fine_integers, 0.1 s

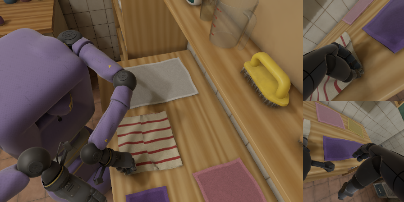R 526 -168 175, 0 0 -100, 100 0 0, 83, tips 17 -11 104, 26 92 107, 7 92 107. L 540 -13 16, 1 0 -100, -72 -69 -1, 2, tips 16 -28 107, 26 -45 107, 7 -45 107. Camera 760 -191 821, -31 52 -80, 86 51 0
52584,-16844,17528,-22204,-22212,18,8260,1668,-1083,10422,2632,9175,10657,718,9175,10657,53966,-1328,1612,-28783,12353,-167,170,1615,-2790,10660,2632,-4519,10665,718,-4519,10664

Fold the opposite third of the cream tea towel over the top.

52632,-16830,17493,-22210,-22217,25,8260,1666,-1081,10422,2632,9174,10657,718,9174,10657,54045,-1180,1226,-28742,12318,-97,46,1670,-3686,10558,2632,-4028,10668,718,-4028,10668
